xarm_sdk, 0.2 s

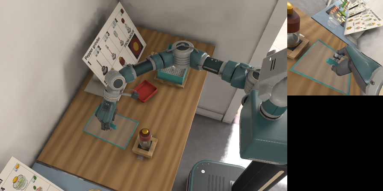R 638 -18 71, 0 0 -100, 25 97 0, 11, tips 16 36 123, 23 61 125, 7 61 125, -10 42 57, -22 41 51. Base. Camera 380 565 1205, 10 -56 -82, -98 -18 0
arm.set_servo_cartesian([638.5, -17.9, 71.3, -180.0, -0.1, 165.5])
arm.set_gripper_position(94)
arm.move_thumb(15.8, 35.8, 122.9)
arm.move_index(23.3, 61.3, 125.1)
arm.move_middle(6.7, 61.4, 124.7)
arm.move_ring(-9.7, 41.6, 56.8)
arm.move_little(-21.8, 41.5, 50.9)
base.move(0.0, 0.0, 0.0)

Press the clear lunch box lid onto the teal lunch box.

arm.set_servo_cartesian([614.6, -58.6, 112.7, -180.8, 0.1, 156.7])
arm.set_gripper_position(0)
arm.move_thumb(17.7, 55.1, 115.2)
arm.move_index(22.0, 51.0, 121.5)
arm.move_middle(5.9, 51.2, 120.1)
arm.move_ring(-10.7, 42.5, 55.9)
arm.move_little(-21.5, 41.6, 50.6)
